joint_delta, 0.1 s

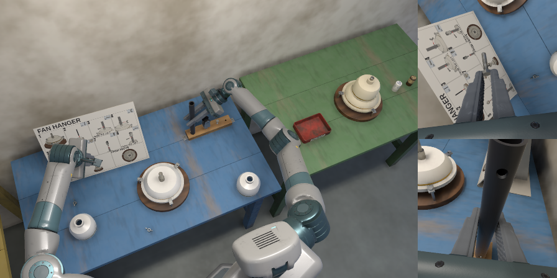R joints 50 39 -30 56 100 -79 105, 761 -332 143, 27 77 -57, 94 -33 0, 25. L joints 107 30 -100 79 -77 69 -87, 769 129 363, 28 -28 -92, -65 65 -39, 12. Torso joints 685. Base. Camera 36 244 1655, 34 -34 -88, -68 -73 2

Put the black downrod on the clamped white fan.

R510509501525501491530475 L501501500502500500501488 B500500500
